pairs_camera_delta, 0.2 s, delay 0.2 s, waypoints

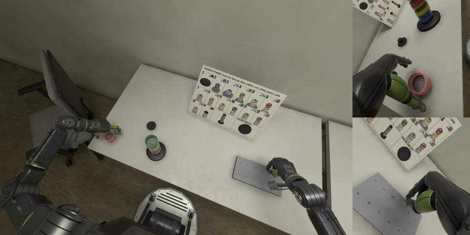R 434 240 736, 0 41 91, 13 -90 41, 0, tips 15 40 124, 18 50 125, 6 43 71, -10 40 63, -21 39 57. L -374 94 869, 0 43 90, -96 24 -11, 96, tips 15 12 123, 24 -106 124, 6 -106 126, -10 -40 66, -21 -39 59. Base. Camera 877, 0 -44 -90

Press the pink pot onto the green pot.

R: position x=-93 y=-31 z=-19 rotation rx=+1.3 ry=-7.6 rz=-14.6 thumb thumb_x=+2 thumb_y=+10 thumb_z=-3 index index_x=+1 index_y=-12 index_z=-4 middle middle_x=+0 middle_y=+0 middle_z=-4 ring ring_x=+0 ring_y=+0 ring_z=-4 little little_x=+0 little_y=+1 little_z=-3 | L: position x=+0 y=+0 z=+0 rotation rx=+0.3 ry=+0.3 rz=+0.8 thumb thumb_x=+0 thumb_y=+0 thumb_z=+0 index index_x=+0 index_y=+0 index_z=+0 middle middle_x=+0 middle_y=+0 middle_z=+0 ring ring_x=+0 ring_y=+0 ring_z=+0 little little_x=+0 little_y=+0 little_z=+0 | base forward=+0 left=+0 turn_left=+0.0
